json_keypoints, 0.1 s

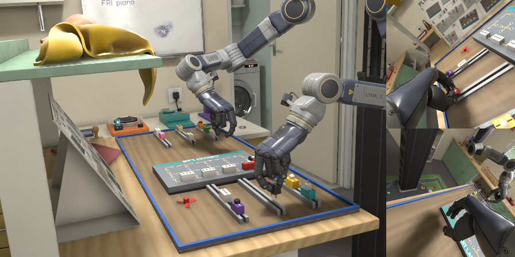R 411 -128 89, 0 1 -100, -54 84 1, 25, tips 15 27 124, 23 67 125, 6 67 125, -10 40 64, -22 40 58. L 461 281 71, 0 0 -100, -100 2 0, 13, tips 15 -32 124, 23 -60 125, 6 -60 125, -10 -40 61, -21 -40 55. Base. Camera 882 1039 424, -29 -92 -24, -95 32 -6
{"right": {"points": [411.5, -129.0, 208.9, 423.5, -147.2, 88.7, 399.1, -109.0, 89.1], "thumb": [15.4, 26.8, 124.2], "index": [23.4, 67.1, 125.2], "middle": [6.5, 67.2, 125.3], "ring": [-10.0, 40.3, 64.4], "little": [-21.8, 39.7, 58.3]}, "left": {"points": [461.1, 280.7, 190.9, 444.8, 281.2, 70.9, 477.4, 280.7, 70.9], "thumb": [15.3, -32.4, 123.9], "index": [23.2, -60.0, 125.2], "middle": [5.8, -60.2, 124.7], "ring": [-9.8, -39.9, 61.1], "little": [-20.6, -39.5, 54.8]}, "base": [0.0, 0.0, 0.000]}

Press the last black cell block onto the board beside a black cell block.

{"right": {"points": [417.8, -177.5, 208.5, 423.9, -198.5, 88.4, 411.8, -154.7, 88.7], "thumb": [15.6, 26.8, 124.3], "index": [23.3, 66.3, 125.1], "middle": [6.4, 67.3, 125.2], "ring": [-10.0, 40.2, 65.2], "little": [-21.6, 39.7, 58.4]}, "left": {"points": [458.6, 268.7, 212.6, 448.4, 270.4, 92.6, 468.7, 267.6, 92.6], "thumb": [17.3, -52.1, 116.5], "index": [21.4, -48.5, 121.2], "middle": [5.2, -50.7, 120.8], "ring": [-9.8, -40.8, 58.1], "little": [-20.6, -39.5, 52.8]}}
